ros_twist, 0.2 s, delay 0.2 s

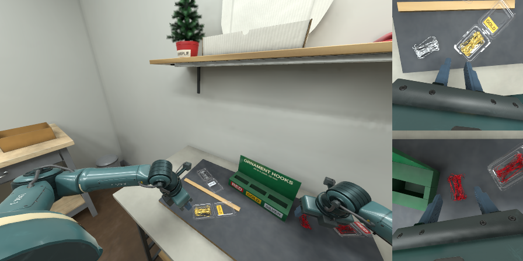R 571 -202 61, 37 2 -93, 9 -100 1, 66. L 404 226 88, 34 -16 -93, -43 -90 0, 28. Base. Camera 112 40 548, 82 40 -41, 44 -90 0

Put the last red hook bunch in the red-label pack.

right_twist: {linear: {x: 0.009, y: 0.001, z: -0.048}, angular: {x: -0.01, y: 0.01, z: -0.04}}
right_gripper: {position: 0.066}
left_twist: {linear: {x: 0.000, y: 0.000, z: 0.000}, angular: {x: 0.00, y: 0.00, z: 0.00}}
left_gripper: {position: 0.028}
cmd_vel: {linear: {x: 0.000, y: 0.000}, angular: {z: 0.00}}
